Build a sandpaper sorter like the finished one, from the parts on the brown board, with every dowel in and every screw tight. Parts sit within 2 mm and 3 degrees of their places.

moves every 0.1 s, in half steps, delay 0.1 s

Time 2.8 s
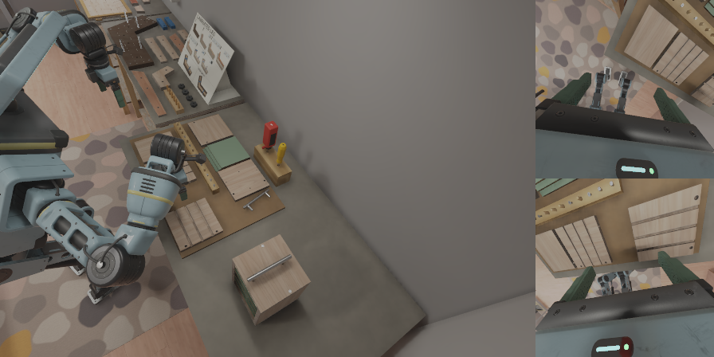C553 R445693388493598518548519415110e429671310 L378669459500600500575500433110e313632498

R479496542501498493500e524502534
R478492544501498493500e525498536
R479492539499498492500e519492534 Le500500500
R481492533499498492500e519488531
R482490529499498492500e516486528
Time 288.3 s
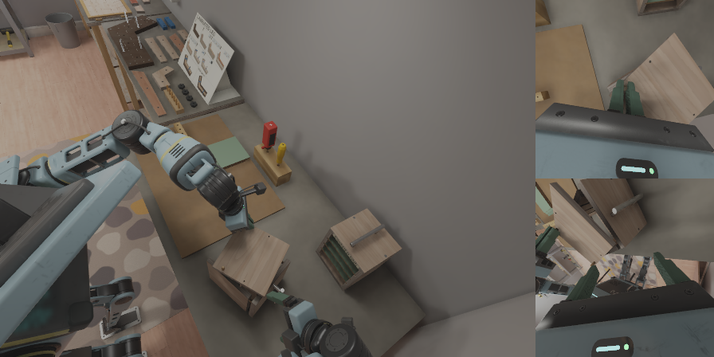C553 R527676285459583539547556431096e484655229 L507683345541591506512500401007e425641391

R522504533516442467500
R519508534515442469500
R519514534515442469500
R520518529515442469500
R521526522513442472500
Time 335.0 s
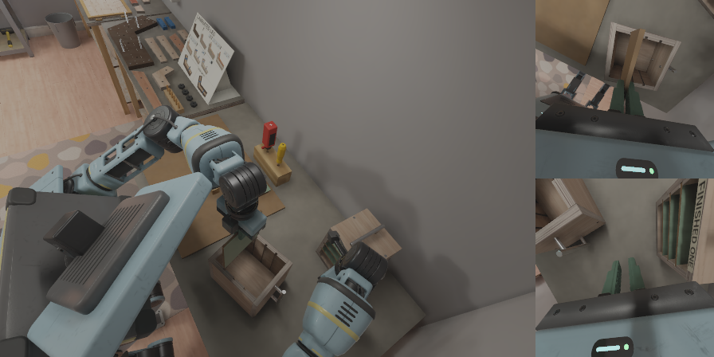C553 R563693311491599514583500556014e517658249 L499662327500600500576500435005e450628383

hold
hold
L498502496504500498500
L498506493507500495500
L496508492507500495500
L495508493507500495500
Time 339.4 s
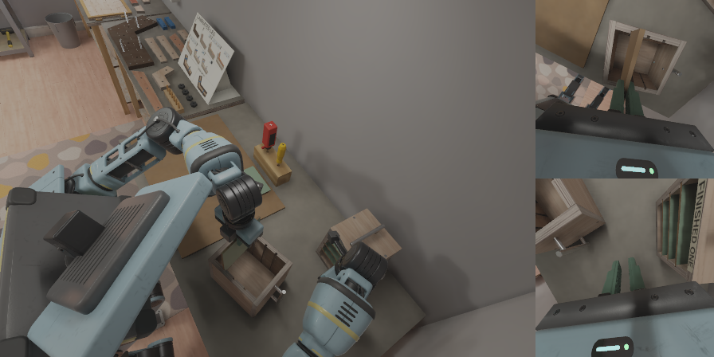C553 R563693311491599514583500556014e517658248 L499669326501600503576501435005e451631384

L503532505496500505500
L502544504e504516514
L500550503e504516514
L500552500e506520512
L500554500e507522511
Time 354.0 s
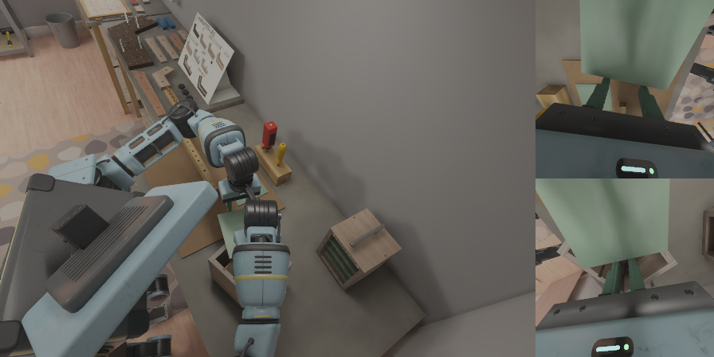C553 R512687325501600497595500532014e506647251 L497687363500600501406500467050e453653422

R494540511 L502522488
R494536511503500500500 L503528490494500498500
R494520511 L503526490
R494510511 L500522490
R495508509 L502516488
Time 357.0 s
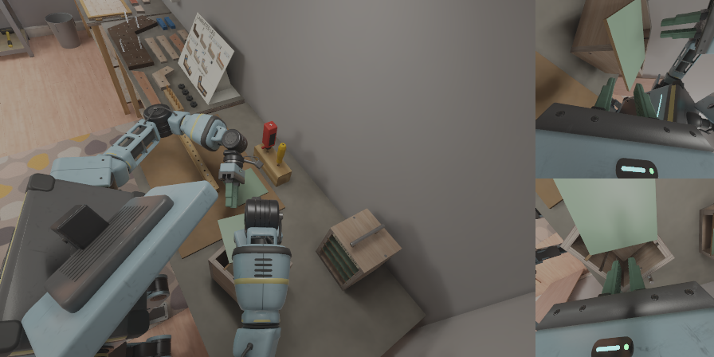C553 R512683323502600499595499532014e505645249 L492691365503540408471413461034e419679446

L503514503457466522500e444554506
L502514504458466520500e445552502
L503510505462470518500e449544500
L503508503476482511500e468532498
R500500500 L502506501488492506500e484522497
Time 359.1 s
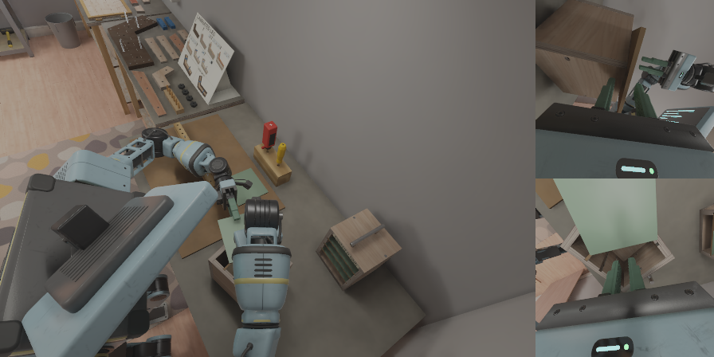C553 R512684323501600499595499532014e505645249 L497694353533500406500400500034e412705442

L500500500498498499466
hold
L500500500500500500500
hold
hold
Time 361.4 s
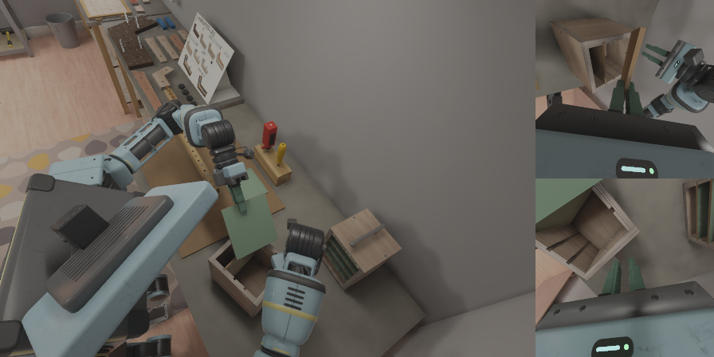C553 R536688310501600499595499532014e507651241 L501664346534567434544427448006e439663436

R553510473 L513478452538488526500e562414417
R553512473 L514492447537488525500e560422404
R554508472 L516498446537488525500
R554508472 L516502446537488527500
R551508472 L514504447537488527500
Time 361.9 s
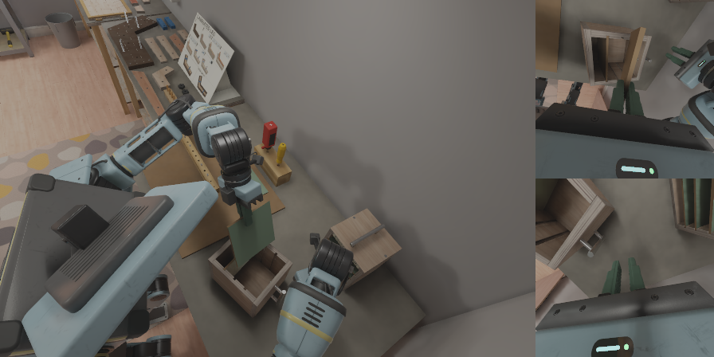C553 R551691302501600499595499532014e508654241 L504659333520592467565462434006e456641412

R550510473e501498511 L513508452535490523500
R546508475 L510512459530490520500
R532504482 L506510474521492512500
R518504491 L504506485512496507500
hold
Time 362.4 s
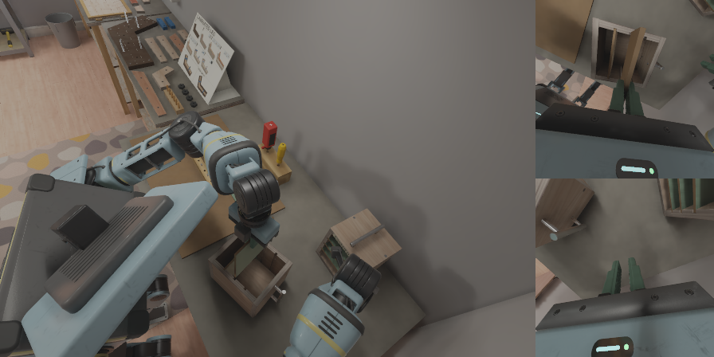C553 R564693295501600499595499532014e508654244 L507662321501600499576498435006e465632382

R502500501
L500500500
hold
hold
hold
L497502497503500497500
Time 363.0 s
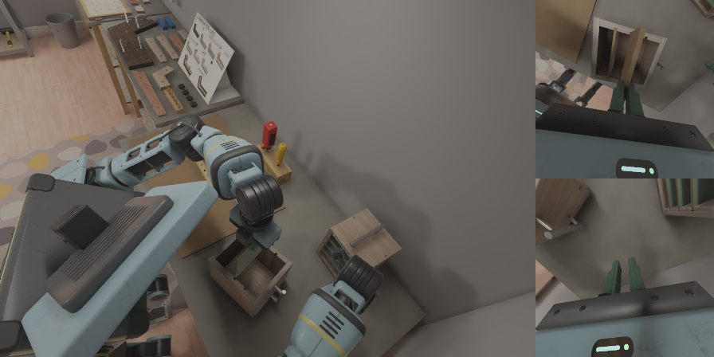C553 R564693295502600499595499532014e508654244 L507662321500600499576499435006e465632381

L492506494507502495500
L491508492509502492500
L492510494508500493500
L495510496505500497500
R500500500 L498510499
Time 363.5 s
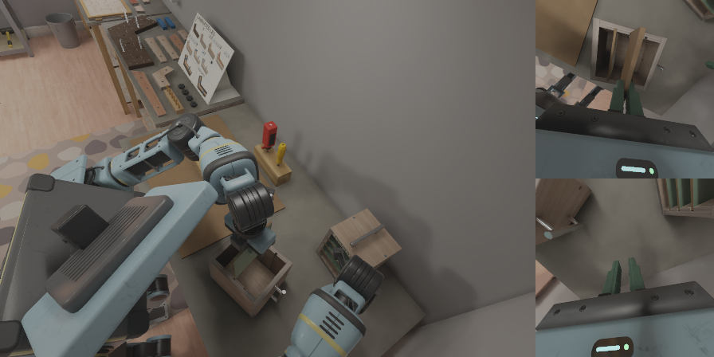C553 R564693295502600499595499532014e508654244 L506664319505600505576499435006e465631381

L500512500
L500510500
L500506500
hold
hold
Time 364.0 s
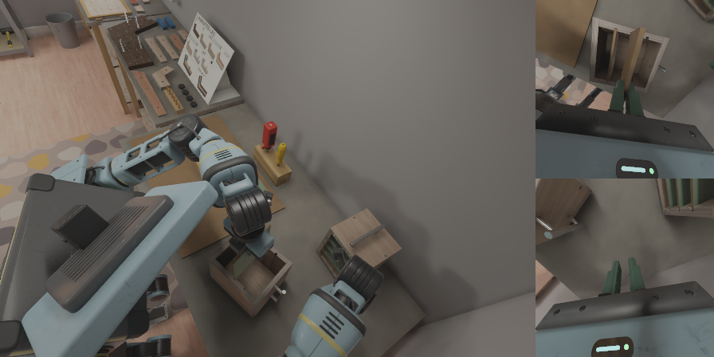C553 R564693295502600499595499532014e508654244 L505667319505600506575500434006e465632381

hold
L497498497
L495500493
L498502496499500502500
L500506500495500503500
L500508503493500505500
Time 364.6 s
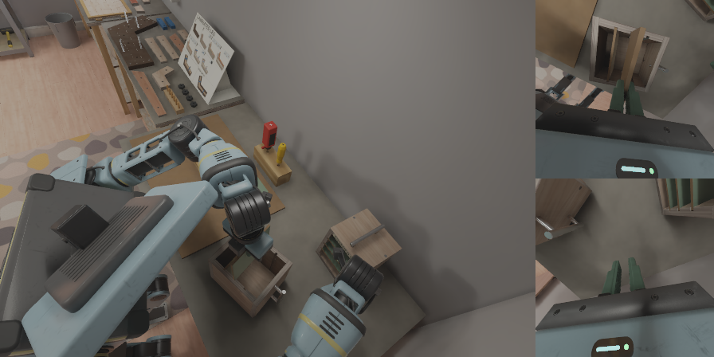C553 R564693295502600499595499532014e508654244 L505667319505600506576500435006e466632381

L502508501493500505500
hold
hold
hold
L502510501497500503500
L503520505496500505500e501508511
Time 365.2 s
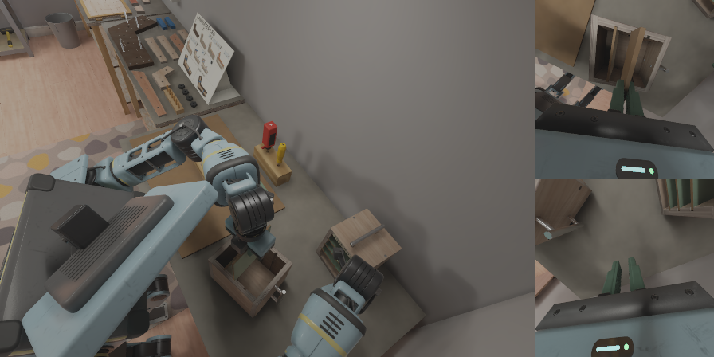C553 R564693295502600499595499532014e508654244 L506668320503600503576499435006e466634382

L503532505495500503500
L503542503
L502550501499500502500
L500554500
L500554500
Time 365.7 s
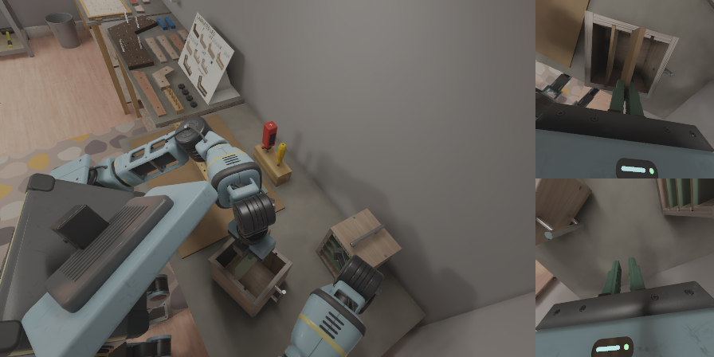C553 R564693295502600499595499532014e508654244 L507678320501600500576499435006e468639386

L500554500
L500554500
L500554500e507522508
L500554500e505518507
L500552500
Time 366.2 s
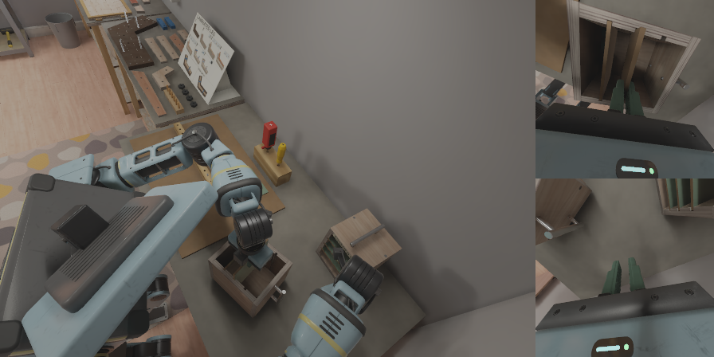C553 R564693295502600499595499532014e508654244 L507693320501600500576499435006e470646389

L500538500
L500524500
L500518500
L500516500
hold
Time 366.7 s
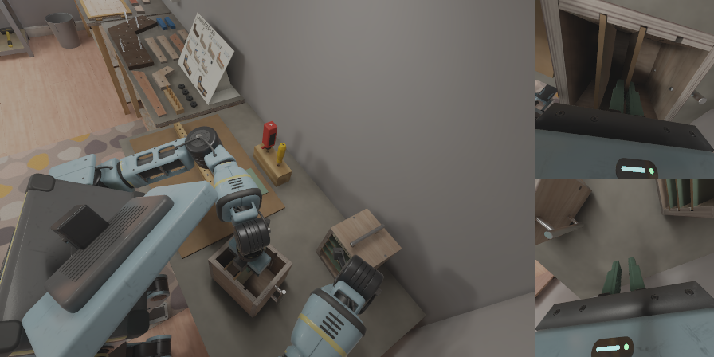C553 R564693295502600499595499532014e508654244 L507702320501600500576499435006e471650390

L500512500
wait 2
L500506500502500501517
L500502500
L500500500
L499494502
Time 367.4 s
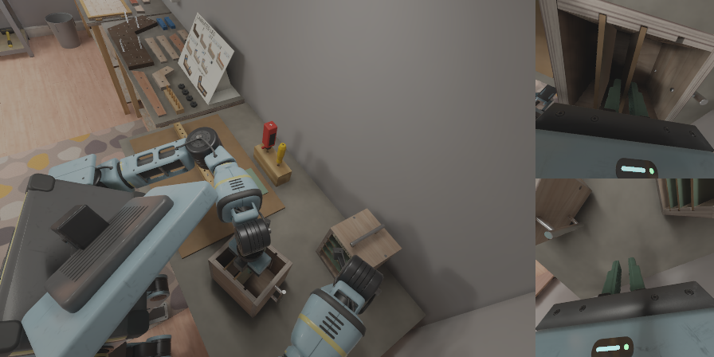C553 R564693295502600499595499532014e508655244 L507703320500600500576500435022e472650389

L499476502
L500456500
L501448498
R497500503 L502450504500504500528
R487496516 L506460528500524500500e486484520
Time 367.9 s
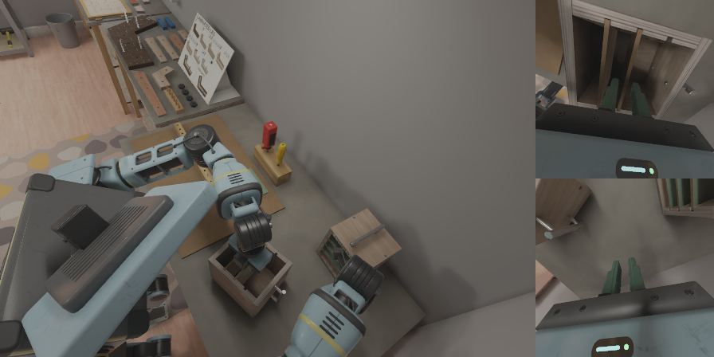C553 R564693295502600499595499532014e508654244 L507695321500600500576500435023e471647389

R476492532 L510470554500546500500e484494539
R470490540500502500500 L511478568500554500500e485502544
R470490540 L513484570500556500500
R470490540502502501500 L513488570500558500500
R470490540502502501500 L515492571500558500500
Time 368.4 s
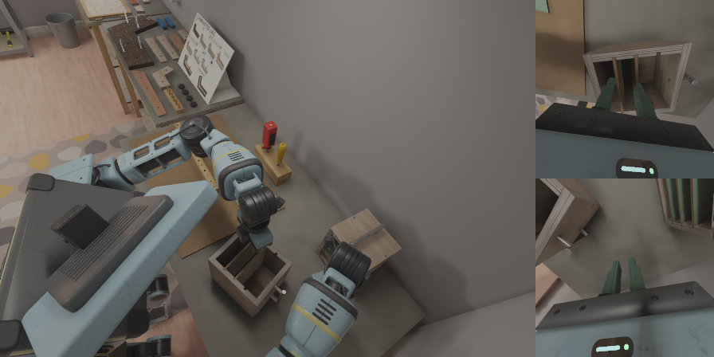C553 R558691303502600499595499531014e508653246 L509687334501600500545499411041e467646398

R469492539 L515496571500558500500
R470492540499502502500 L513500570503556500500
R470494540 L513506570503556500500e480510538
R470494540500502500500 L513510570500558500500
R470496540500502500500e494490521 L513520567500558500500
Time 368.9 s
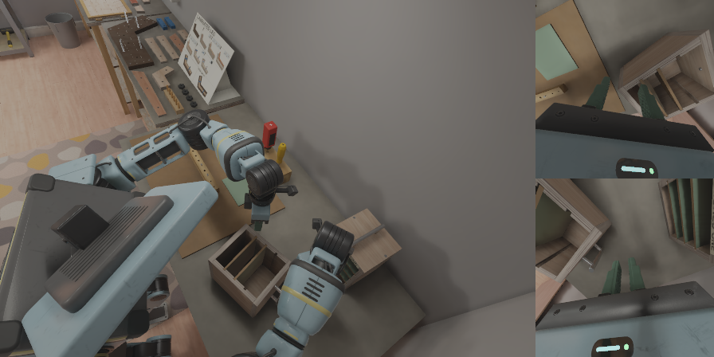C553 R549689315501600499596499529014e507652254 L514686355501600500488500401051e461651411

R470496540502502501500 L511532563502558501500
R470498540502502501500 L510544554502558501500
R470500540 L509554546500558500500
R470500540500502500500 L507560539501558498500
R469500539 L505564535501558498500
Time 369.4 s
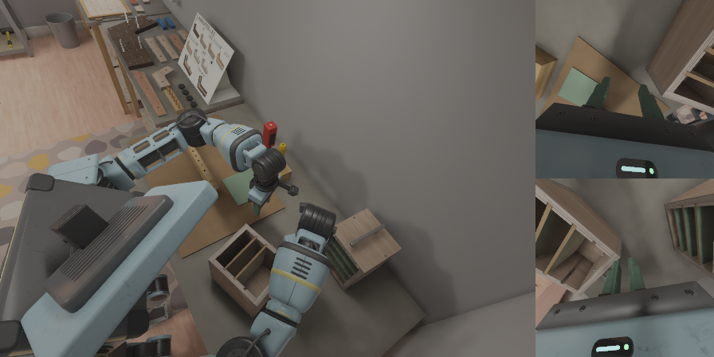C553 R542688325501600500596500528014e506651259 L516696369500600499442500418051e458658418

R470500540500502500500 L506564531500558500500
R470500540 L507566529500558500500e488530518
R470500540500502500500e489492530 L505566529500556500500
R471500539502502501500 L503560528502552501500
R482500522 L503536518500534500500
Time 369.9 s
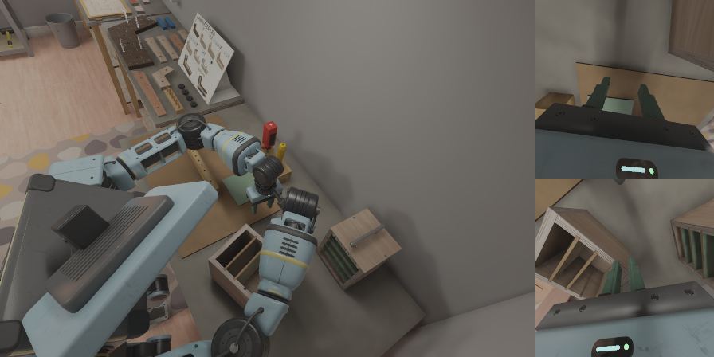C553 R534688336501600500597499526014e504650267 L518713378501600499408500460051e455668424

R495500506 L503514505
hold
R500500500
hold
hold
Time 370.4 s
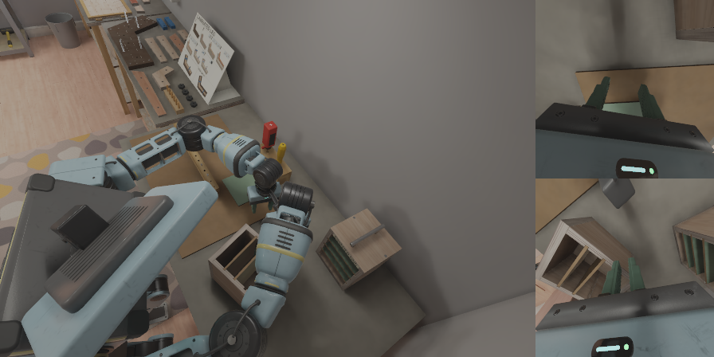C553 R531688339500600500597500525014e503650269 L519718380501600499403500474051e455670424

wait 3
B501502505
B503508518
B506516535
L498502506500500500500 B509522551
R499502507 B510526560
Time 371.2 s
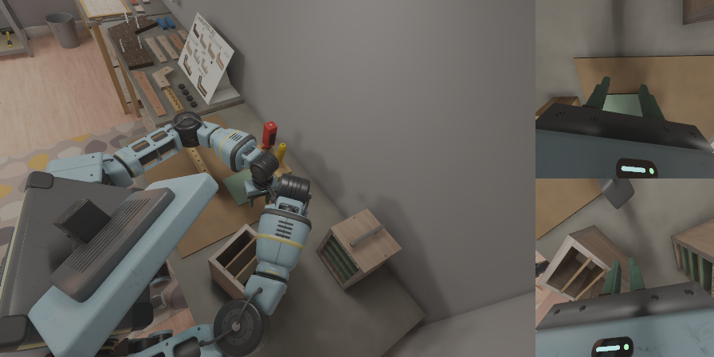C553 R530688349500600501595500530014e505650278 L515718390501600500405501469051e448670431

B510528563
B509526558
B508521549
B506514533
B503506515
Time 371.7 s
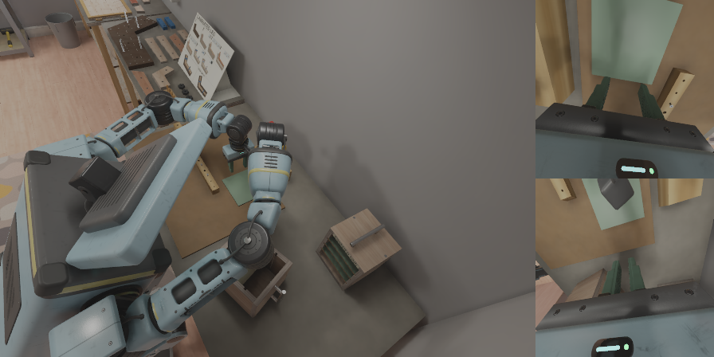C553 R515688396500600500586500552014e507650322 L491718432501600500415501448051e416670457

hold
R501498496
R500498500500500500500
R497500503
hold
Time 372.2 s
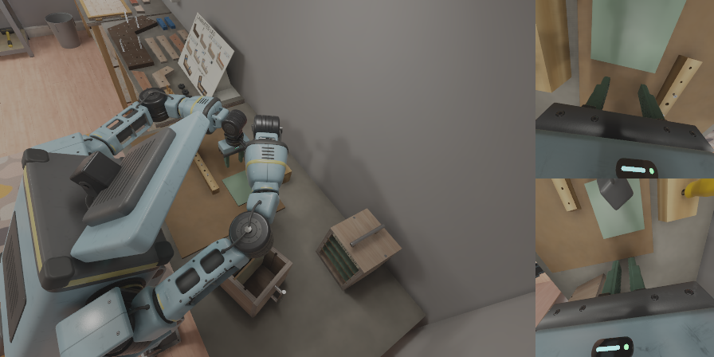C553 R514688398500600500585500552014e507650323 L490718433501600500415501447051e416670457

hold
hold
R500538500
R500578500
R500594500
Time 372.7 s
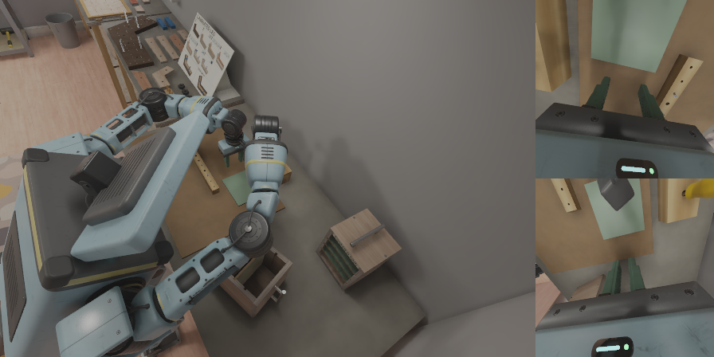C553 R514691398500600500585500552014e508651323 L489718434501600500415501447051e416670457

R500590500e516542493 L502500501
R500586500e512540494
R500576500e509536495
R500550500
R500522500
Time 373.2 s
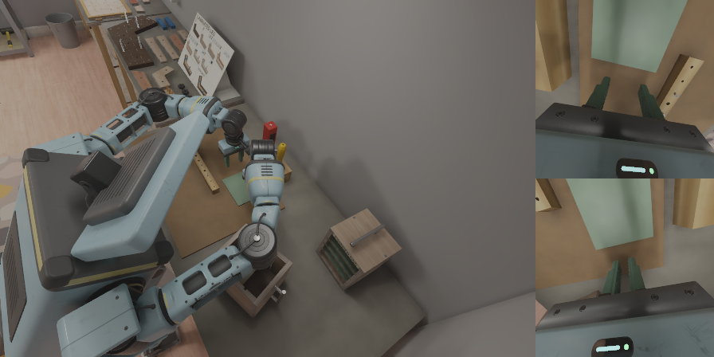C553 R514715398500600500585500553014e512663321 L490718434501600500415500447051e416670457

R500508500
hold
R500500500
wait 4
R501498498
hold
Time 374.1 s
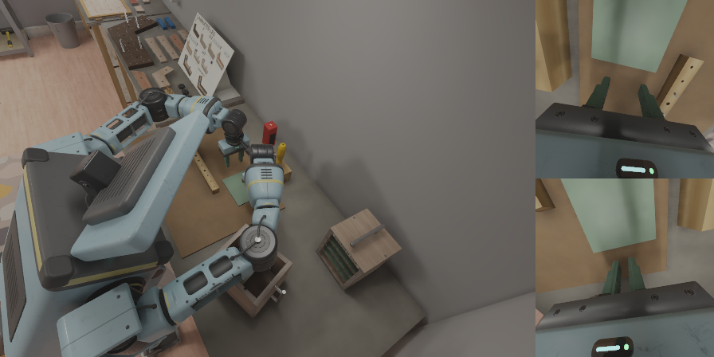C553 R514718398500600500585500553014e512665321 L490718434501600500415501447051e416670457

hold
hold
Re500494497
Re497476497
R498500499e496466499
Re492464501
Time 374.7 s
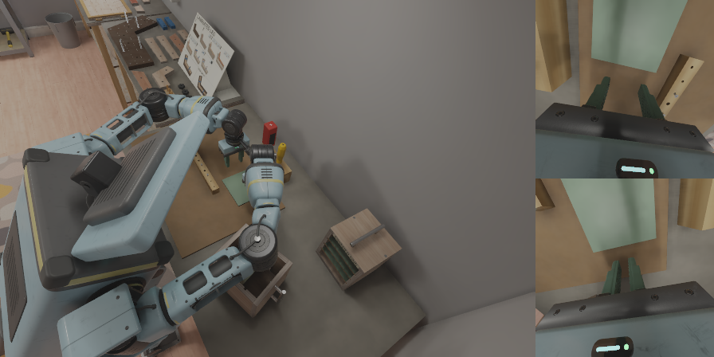C553 R514718398500600500585500553014e512663321 L490718434501600500415500447051e416671457

R500502500e490466502
Re493476499
hold
hold
hold
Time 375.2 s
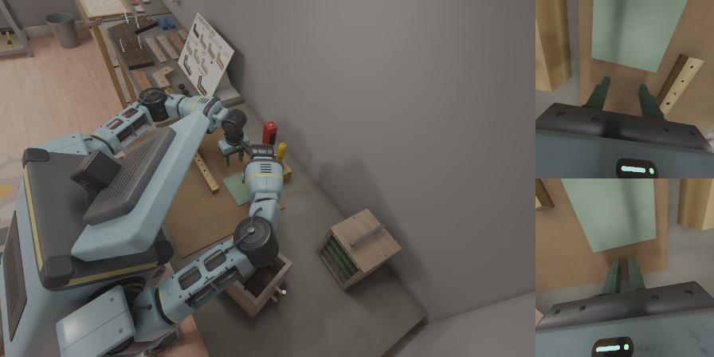C553 R514717398501600500585499553014e510656321 L490718434501600500415501447051e416670457

R500500500
hold
R500510500 L502514501
R501532498 L503538500
R503548497 L506554499
R504550498 L507556498
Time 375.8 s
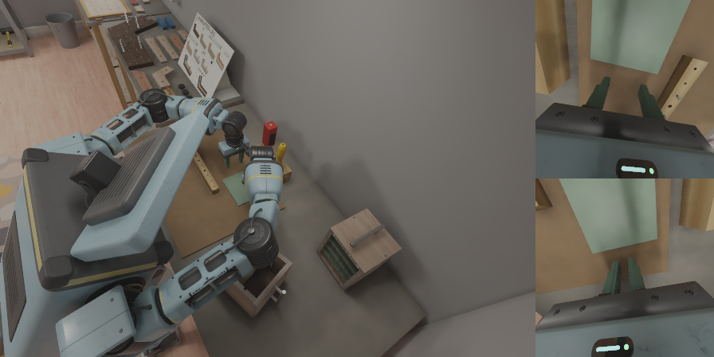C553 R514721398500600500585500553014e511657321 L490722434501600500415500447051e416672457

R503544500 L504546498
R500534500e500512503 L503532497
R499524502 L503518497
R497514503 L505508494
R497510503 L505502491
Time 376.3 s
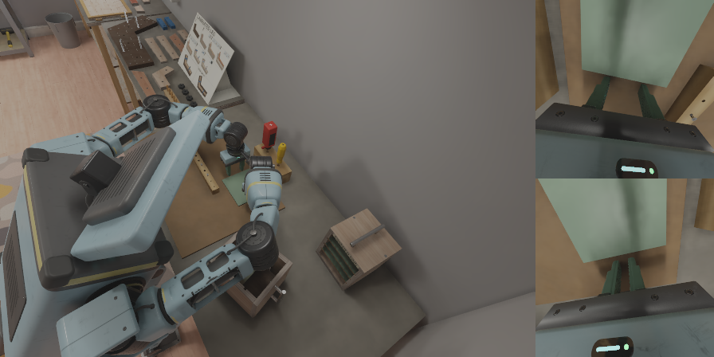C553 R515731398500600500585500553014e511662322 L491732433501600500415500447051e417678457

R497504507 L506500489
R495500509 L505500494
R492500509 L504500495
R491500511 L504500495497500500500
hold
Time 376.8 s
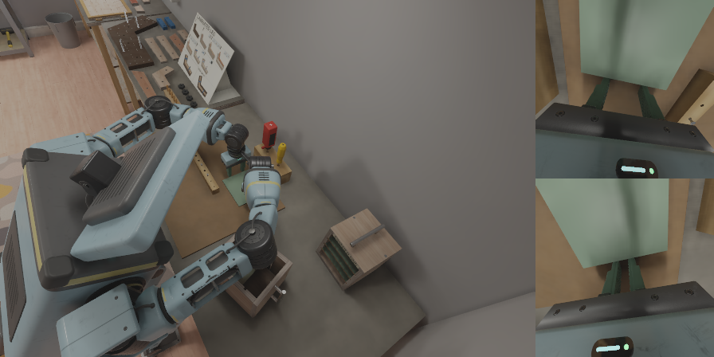C553 R514733398501600499585499552014e511664323 L492733432500600500415500447051e418678456

hold
hold
R492494507 L505494491
R492488507 L505486491
R492472507 L505472491
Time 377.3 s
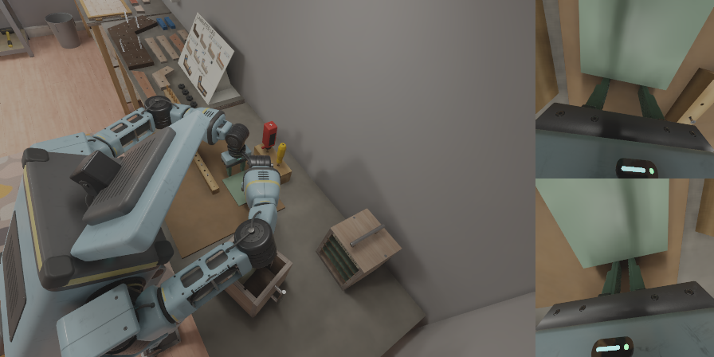C553 R514732399501600499585499552014e510663324 L492732432499600500416499446051e418678456

R491456505 L500456490e499474502
R477440497503498503500 L488440480497498497500
R463430485e503452477 L471428469
R454424481503496503500e501444473 L463424463497496497500
R454422478 L462424461497496497500
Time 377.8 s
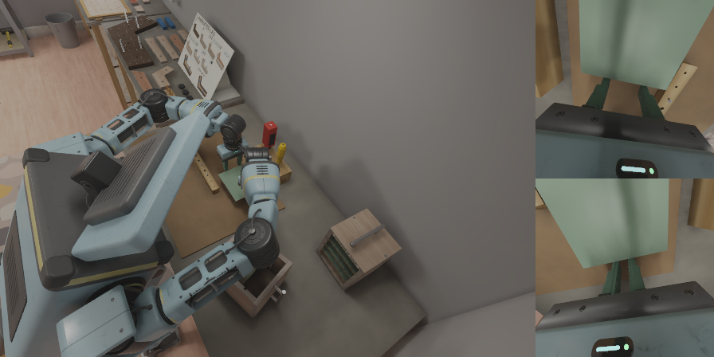C553 R510718396502600499585499553014e511656321 L487718429499600500416500445051e416671457

R452424479502496504500 L462424461497496497500
R454424481502496504500 L463422463
R454424481503496503500e492454478 L463424463497496497500
R452424479503496503500e489452478 L462424461
R452424479503496503500 L462422461497496497500e483444496
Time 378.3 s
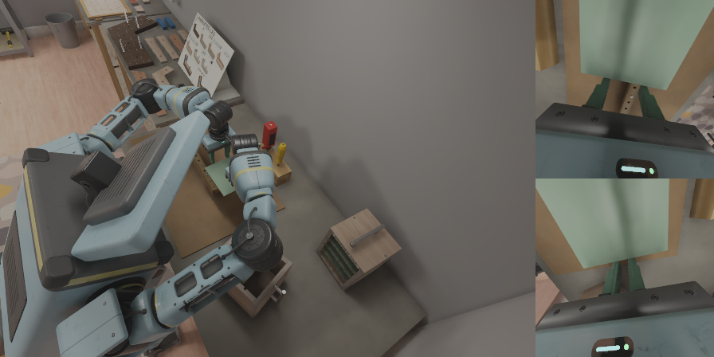C553 R499697388502600499583499556014e510641313 L474697421500600501418500442051e410661459

R455428482503496503500 L465428464e479436494
R469454490 L479456475496498499500
R483482502502498504500 L496484486
hold
hold
